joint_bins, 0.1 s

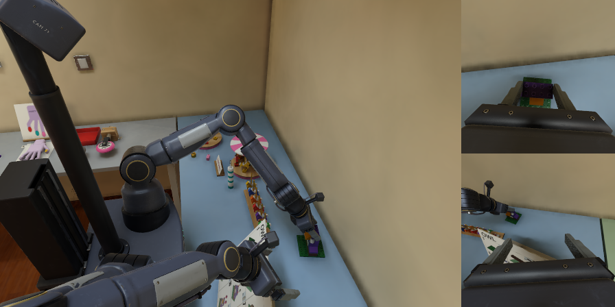R joints 102 20 109 138 95 -23 53, 413 -217 338, 68 18 -71, 25 -97 0, 110. L joints 5 71 25 80 76 -31 72, 659 44 107, 56 -13 -82, -22 -97 0, 63. Torso joints 575. Base. Camera 236 -565 987, 14 78 -61, 98 -18 -1

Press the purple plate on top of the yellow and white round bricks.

128 128 128 128 128 128 128 255 128 128 128 128 127 128 129 122 128 128 128 128
